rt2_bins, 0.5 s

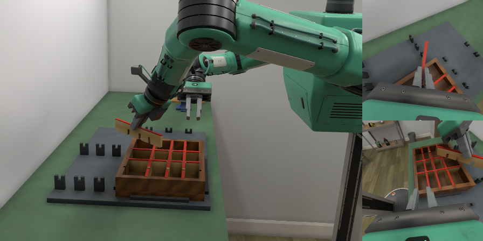R 427 -115 144, 3 77 -64, 100 -4 0, 21. L 596 -7 140, 45 -43 -79, -70 -72 0, 6. Base. Camera 476 1137 510, -1 -96 -29, -100 0 4

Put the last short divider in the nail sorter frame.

0 128 128 128 128 128 128 207 97 183 128 127 128 199 255 128 128 128
